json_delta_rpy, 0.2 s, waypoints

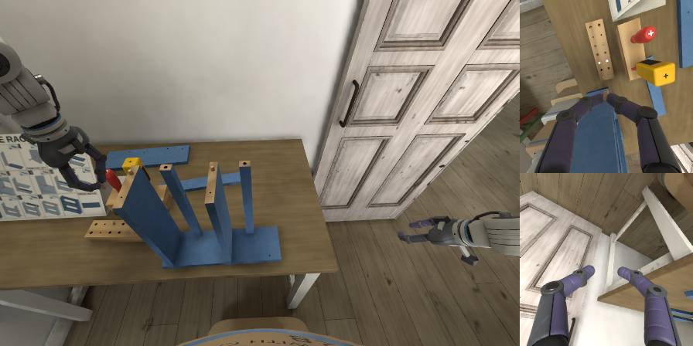R 372 -460 86, 48 17 -86, -46 88 -9, 34, tips 0 -26 146, 0 25 146. L 432 376 280, 1 0 -100, 98 -21 2, 2, tips 0 8 145, 0 -10 146. Base. Camera 95 -3 675, 66 -2 -75, -4 -100 0

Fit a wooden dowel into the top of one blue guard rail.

{"right": {"position": {"x": 0.0, "y": -0.1, "z": -0.4}, "rotation": {"roll": -0.1, "pitch": 0.0, "yaw": 0.0}, "thumb": {"thumb_x": 0.0, "thumb_y": -0.6, "thumb_z": -0.1}, "index": {"index_x": 0.0, "index_y": 0.3, "index_z": 0.8}}, "left": {"position": {"x": -5.4, "y": -27.1, "z": 53.8}, "rotation": {"roll": 0.0, "pitch": 0.5, "yaw": -4.6}, "grip": 0.00, "thumb": {"thumb_x": 0.0, "thumb_y": -11.9, "thumb_z": -5.8}, "index": {"index_x": 0.0, "index_y": 18.9, "index_z": -8.9}}}
